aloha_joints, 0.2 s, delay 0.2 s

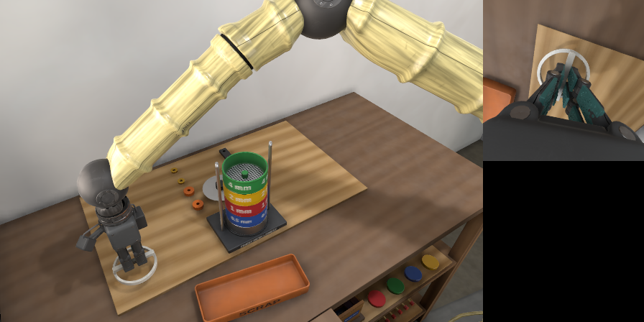R joints 118 8 33 76 139 55 -5, 889 -57 75, 0 0 -100, 65 -76 0, 9. Torso joints 596. Base. Camera 552 348 748, 16 -74 -65, -98 -18 -3
[2.057, 0.144, 0.568, 1.318, 2.431, 0.963, -0.083, 0.08, 0.596, 0.000, 0.000, 0.000]

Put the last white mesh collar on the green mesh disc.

[2.181, 0.182, 0.586, 1.371, 2.462, 1.043, -0.104, 0.00, 0.596, 0.000, 0.000, 0.000]
